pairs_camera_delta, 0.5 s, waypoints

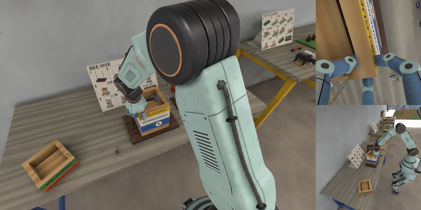R -85 48 748, 8 52 85, -35 82 -46, 22, tips 0 -20 147, 16 8 145, -16 9 144. Base. Camera 1521, 0 -68 -74

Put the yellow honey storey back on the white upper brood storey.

position x=+0 y=+1 z=+2 grip=+6 thumb thumb_x=+0 thumb_y=-5 thumb_z=+0 index index_x=+3 index_y=+2 index_z=+0 middle middle_x=-3 middle_y=+2 middle_z=+0 | base forward=+0 left=+0 turn_left=+0.0
